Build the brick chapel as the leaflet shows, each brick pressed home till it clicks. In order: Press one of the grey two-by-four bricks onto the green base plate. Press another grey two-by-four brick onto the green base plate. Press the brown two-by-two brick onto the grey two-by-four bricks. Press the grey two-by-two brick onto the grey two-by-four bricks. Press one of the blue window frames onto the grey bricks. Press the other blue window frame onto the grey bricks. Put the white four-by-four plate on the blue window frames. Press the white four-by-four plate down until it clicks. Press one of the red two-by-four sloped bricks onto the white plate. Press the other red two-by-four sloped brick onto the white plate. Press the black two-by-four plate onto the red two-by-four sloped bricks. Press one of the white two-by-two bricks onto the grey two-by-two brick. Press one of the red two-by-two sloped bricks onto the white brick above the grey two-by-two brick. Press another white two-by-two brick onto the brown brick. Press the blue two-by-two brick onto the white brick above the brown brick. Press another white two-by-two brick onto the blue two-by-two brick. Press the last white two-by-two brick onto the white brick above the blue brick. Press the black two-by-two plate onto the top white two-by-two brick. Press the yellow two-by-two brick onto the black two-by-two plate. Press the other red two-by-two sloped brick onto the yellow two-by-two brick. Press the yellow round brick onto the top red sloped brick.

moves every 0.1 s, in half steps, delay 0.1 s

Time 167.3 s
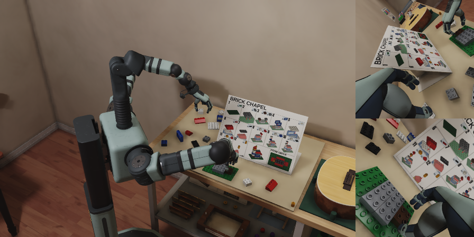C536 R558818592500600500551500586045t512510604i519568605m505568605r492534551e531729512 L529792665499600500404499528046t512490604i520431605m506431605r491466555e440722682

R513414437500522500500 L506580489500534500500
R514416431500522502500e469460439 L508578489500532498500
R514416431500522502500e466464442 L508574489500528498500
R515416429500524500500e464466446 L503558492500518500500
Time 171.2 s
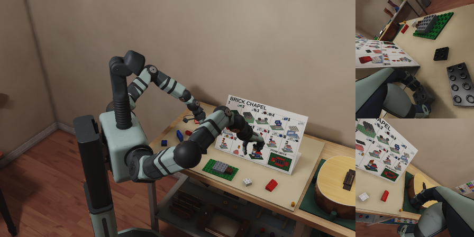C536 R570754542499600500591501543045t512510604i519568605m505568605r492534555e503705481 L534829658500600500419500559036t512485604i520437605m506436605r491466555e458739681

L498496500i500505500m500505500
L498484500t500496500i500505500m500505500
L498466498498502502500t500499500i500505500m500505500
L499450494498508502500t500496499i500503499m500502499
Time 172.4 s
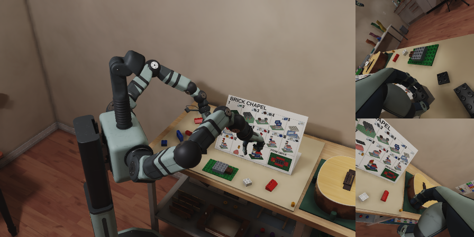C536 R570754542499600500591501543045t512510604i519568605m505568605r492534555e503705481 L535813645500600500454500589026t512481604i519442605m504442605r491466550e464729674

L500498449500538500500r500499498e539502471
L500500449500536500500
L500500447500536500500
L500498447500538500500r500499498
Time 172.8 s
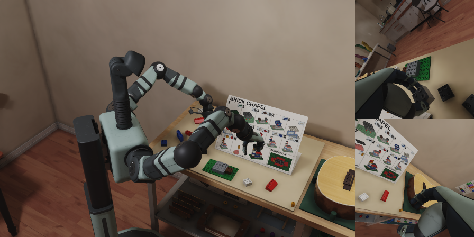C536 R570754542499600500591501543045t512510604i519568605m505568605r492534555e503705481 L535813634500600500482500598026t512481604i519442605m504442605r491465549e472728668

L500498449500538500500
L500498449500538500500
L500500449500536500500
L500500449500536500500
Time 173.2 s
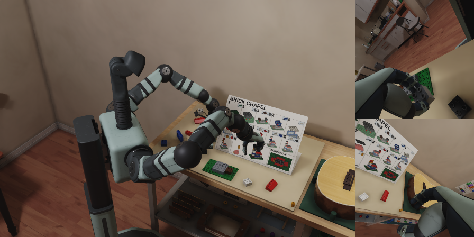C536 R570754542499600500591501543045t512510604i519568605m505568605r492534555e503705481 L536813622500600500511500599026t512481604i519442605m504442605r491464547e480728659

L498498449500538498500
L500498449500538498500
L499500451500536500500
L498510457500532500500
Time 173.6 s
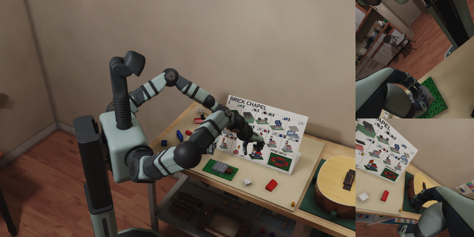C536 R570754542499600500591501543045t512510604i519568605m505568605r492534555e503705481 L536813611500600500539500592026t512481604i519442605m504442605r491464547e487728647

L499520465500526500500
L499526480500516500500
L497526493t502471489r500499500
L496516499
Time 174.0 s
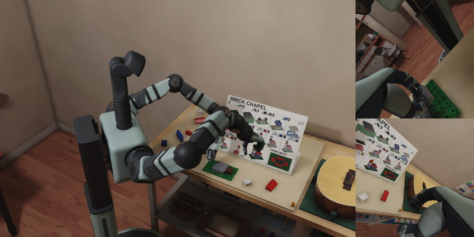C536 R571754542499600500591501543045t512510604i519568605m505568605r492534555e503705481 L536818606500600500550500586026t512481604i519442605m504442605r491464547e491732641

hold
hold
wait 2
L498500502
L497500504
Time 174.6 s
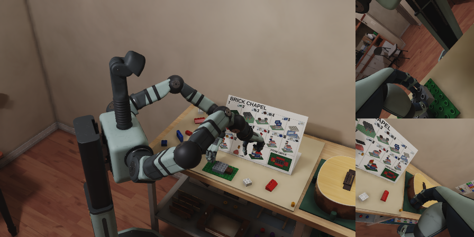C536 R570754542499600500590501543045t512510604i519568605m505568605r492534555e503705481 L536819606500600500550500587026t512480604i519442605m504442605r491464547e491733641

L497500504
hold
hold
L496504499498502500500
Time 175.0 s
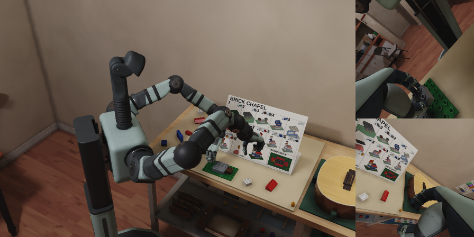C536 R570754542499600500590501543045t512510604i519568605m505568605r492534555e503705481 L536819606500600500550500587026t512480604i519442605m504442605r491464547e491733641

L497510495
L499516496500502502500
L501518496
L501520496
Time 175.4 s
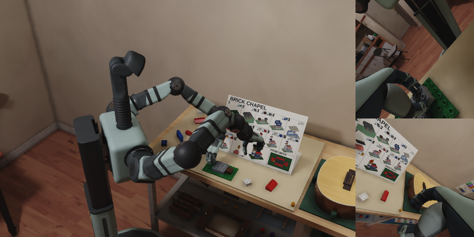C536 R570754542499600500590501543045t512510604i519568605m505568605r492534555e503705481 L536823605499600500551501586026t512480604i519442605m504442605r491464547e493736640

L498520498
L498514500
L498508502
L498506502
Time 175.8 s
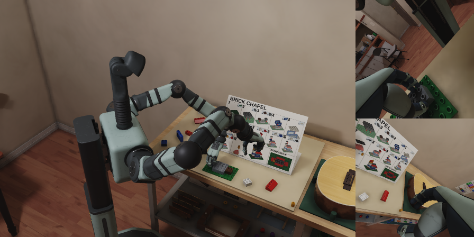C536 R570754542499600500590501543045t512510604i519568605m505568605r492534555e503705481 L537826605499600500551501586026t512480604i519442605m504442605r491464547e494738640

L498504502
L498502502
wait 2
L496506501
L496510501
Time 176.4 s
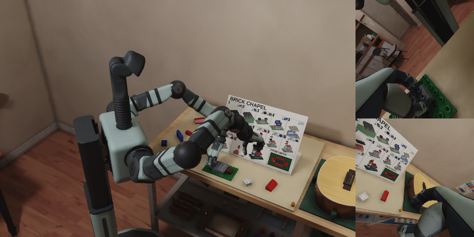C536 R570754542499600500590501543045t512510604i519568605m505568605r492534555e503705481 L537827605499600500551501586026t512480604i519442605m504442605r491464547e494739639

L496512501
L496516501
L496516501
L495516503
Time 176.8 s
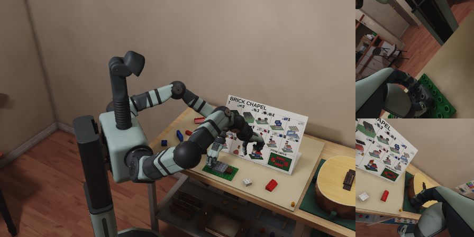C536 R570754542500600500590501543045t512510604i519568605m505568605r492534555e503705481 L537828605500600499551501586026t512480604i519442605m504442605r491464547e494740639

hold
L496516501500500500500
hold
L495516503
L496514501t503477493i499512497m500511496
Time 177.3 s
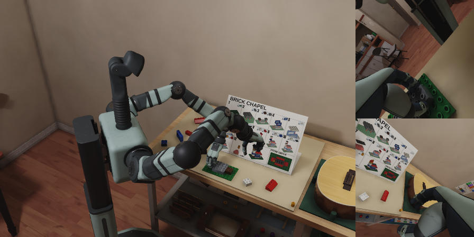C536 R570754542500600500590501543045t512510604i519568605m505568605r492534555e503705481 L537828605500600499551501586026t512481604i519443605m504442604r491464547e494740639

L496508501t501492498i500504499m500504499
L496500499t500501500i500499500m500499500
L496500499500500500500
Li500499500m500499500
Lt499500500i500499500m500499500
